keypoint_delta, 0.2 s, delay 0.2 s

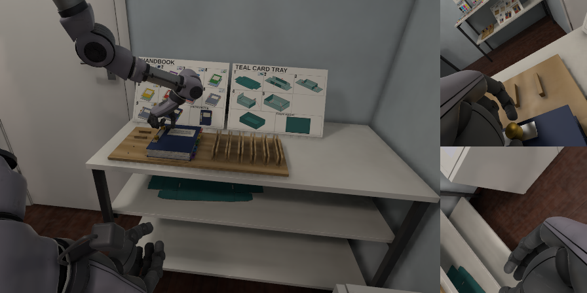R -88 307 265, 15 23 96, 33 91 -27, 16, tips 15 31 124, 22 62 125, 5 62 125, -12 63 122, -31 63 109. L -204 437 912, 0 100 0, 99 0 16, 13, tips 15 -27 109, 23 -65 110, 5 -44 74, -11 -40 66, -27 -38 59. Base. Camera 491, 2 48 88, 100 -5 0

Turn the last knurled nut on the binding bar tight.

R500500500499496501501504499t500500500i500501500m500500501r500500500l500500500 L500500499496500499505500501t500496499i499506499m500500500r500500500l500500500 B500500500
